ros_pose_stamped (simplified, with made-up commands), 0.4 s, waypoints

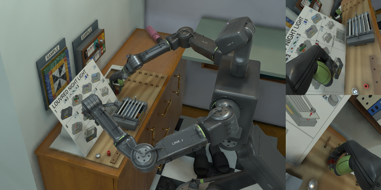R 627 -214 37, 0 0 -100, 100 -5 0, 6, tips 15 34 124, 24 55 125, 6 56 125, -10 40 63, -21 39 57. L 573 176 144, 0 0 -100, -46 89 0, 0, tips 21 -44 80, 18 -46 124, 6 -44 74, -10 -40 66, -23 -39 60. Base. Camera 60 1225 1181, 22 -76 -61, -96 -29 2
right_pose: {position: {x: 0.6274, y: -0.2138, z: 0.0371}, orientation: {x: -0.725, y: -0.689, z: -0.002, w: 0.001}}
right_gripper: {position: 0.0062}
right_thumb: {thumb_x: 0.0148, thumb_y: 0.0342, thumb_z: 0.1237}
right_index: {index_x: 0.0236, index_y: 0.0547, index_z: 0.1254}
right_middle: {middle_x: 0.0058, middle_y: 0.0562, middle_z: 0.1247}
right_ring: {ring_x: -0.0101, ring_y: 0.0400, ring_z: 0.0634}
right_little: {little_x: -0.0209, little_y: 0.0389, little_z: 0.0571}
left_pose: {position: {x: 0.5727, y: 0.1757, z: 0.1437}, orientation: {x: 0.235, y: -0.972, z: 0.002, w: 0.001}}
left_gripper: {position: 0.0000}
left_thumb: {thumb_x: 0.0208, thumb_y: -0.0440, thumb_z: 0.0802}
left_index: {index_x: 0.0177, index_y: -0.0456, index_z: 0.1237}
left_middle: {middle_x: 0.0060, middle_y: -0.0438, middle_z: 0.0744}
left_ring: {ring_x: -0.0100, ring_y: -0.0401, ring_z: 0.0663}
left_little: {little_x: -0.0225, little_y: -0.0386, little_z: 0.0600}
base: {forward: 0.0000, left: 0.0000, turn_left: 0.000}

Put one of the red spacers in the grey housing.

right_pose: {position: {x: 0.6273, y: -0.2137, z: 0.0688}, orientation: {x: -0.725, y: -0.689, z: -0.002, w: 0.001}}
right_gripper: {position: 0.0000}
right_thumb: {thumb_x: 0.0159, thumb_y: 0.0448, thumb_z: 0.1204}
right_index: {index_x: 0.0220, index_y: 0.0481, index_z: 0.1233}
right_middle: {middle_x: 0.0055, middle_y: 0.0510, middle_z: 0.1223}
right_ring: {ring_x: -0.0101, ring_y: 0.0400, ring_z: 0.0600}
right_little: {little_x: -0.0204, little_y: 0.0391, little_z: 0.0541}
left_thumb: {thumb_x: 0.0215, thumb_y: -0.0445, thumb_z: 0.0801}
left_index: {index_x: 0.0174, index_y: -0.0478, index_z: 0.1242}
left_middle: {middle_x: 0.0059, middle_y: -0.0432, middle_z: 0.0748}
left_ring: {ring_x: -0.0102, ring_y: -0.0403, ring_z: 0.0664}
left_little: {little_x: -0.0225, little_y: -0.0386, little_z: 0.0599}
base: {forward: 0.0001, left: 0.0000, turn_left: 0.000}
